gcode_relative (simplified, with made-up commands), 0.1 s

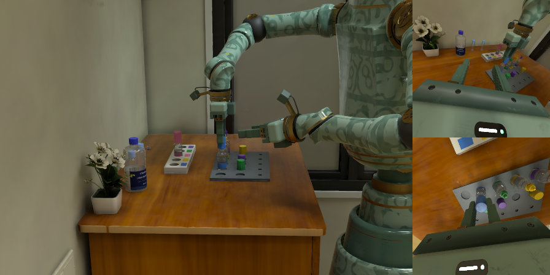R 485 -180 110, -1 0 -100, -27 -96 0, 24. L 439 75 191, 70 -69 -20, -70 -71 0, 52. Base. Camera 666 1384 520, -8 -96 -25, -100 9 -2

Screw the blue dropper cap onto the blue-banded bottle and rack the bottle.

T1 G91 G1 X0.0 Y0.0 Z0.0 A0.0 B0.0 C0.0 S13.8
